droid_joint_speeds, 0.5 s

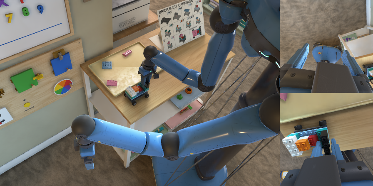R joints 34 -12 119 1 -106 27, 312 -366 110, 2 1 -100, -87 -49 -2, 28. L joints -11 40 75 0 -115 11, 635 110 261, 0 0 -100, 0 -100 0, 94. Torso joints 735. Base. Camera 568 489 1155, -16 -59 -79, -98 15 8

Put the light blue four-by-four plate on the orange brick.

[0.11, 0.51, -0.26, -0.01, -0.26, -0.61, 0.16, 0.00, 0.00, 0.00, 0.00, 0.00, 0.00, 0.00, 0.000, 0.000, 0.000, 0.000]
